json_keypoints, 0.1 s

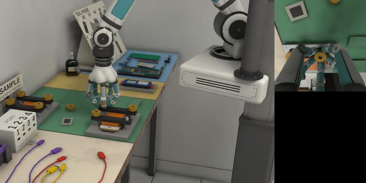R 436 262 67, 0 0 -100, -62 -79 0, 31, tips 0 -24 146, 23 -11 147, 17 18 146, -12 19 146, -23 -3 146. Base. Camera -336 1358 654, 46 -80 -37, -86 -51 3
{"arm": {"points": [436.0, 261.7, 186.5, 452.1, 281.6, 66.5, 420.6, 241.5, 66.5], "thumb": [0.0, -23.6, 146.5], "index": [22.7, -11.0, 146.6], "middle": [16.7, 17.6, 145.9], "ring": [-12.1, 19.1, 146.0], "little": [-23.2, -2.6, 146.4]}, "base": [0.0, 0.0, 0.000]}

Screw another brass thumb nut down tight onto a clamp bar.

{"arm": {"points": [437.0, 261.7, 200.0, 455.0, 286.4, 80.0, 419.5, 236.5, 80.1], "thumb": [0.0, -31.2, 146.0], "index": [29.7, -12.1, 146.2], "middle": [20.2, 23.6, 146.4], "ring": [-17.1, 25.2, 145.5], "little": [-30.2, -7.1, 145.9]}, "base": [-0.3, 0.0, 0.000]}
